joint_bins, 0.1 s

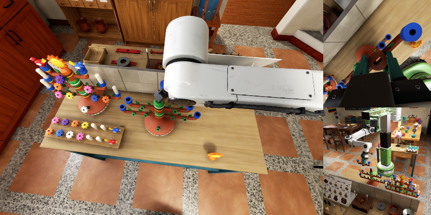R joints 21 81 -98 124 62 -99 124, 773 218 345, 31 -13 -94, -37 -93 1, 42. Torso joints 599. Base. Head 20 63. Camera 502 217 719, 43 16 -89, 35 -94 0

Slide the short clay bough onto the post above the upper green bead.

116 129 131 120 131 126 131 84 128 128 128 128 128 128
